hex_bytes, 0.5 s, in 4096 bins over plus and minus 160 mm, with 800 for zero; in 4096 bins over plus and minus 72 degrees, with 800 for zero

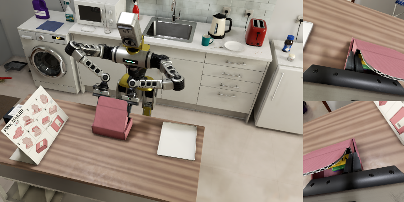R -317 1231 1338, -19 75 -63, -95 4 32, 2. L -121 1232 1279, -17 75 -64, -97 -3 23, 2. Base. Camera 1373, 2 65 76, 100 -3 0

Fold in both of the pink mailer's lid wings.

67E80186F8289AB80CFFF6747F78787CC9B47FEFFF800800800
